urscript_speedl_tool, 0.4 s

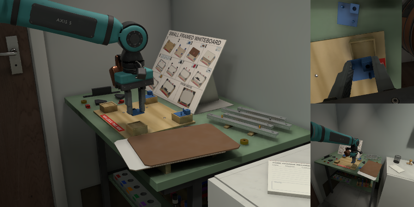R -78 375 1080, -1 100 1, -84 0 -54, 32. Base. Camera 1258, -1 32 95, 100 5 0

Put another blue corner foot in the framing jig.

speedl(in_tool([0.010, 0.006, 0.029, 0.01, 0.00, 0.06]), a=5)
rq_move(254)
set_base([0.000, 0.000, 0.000])
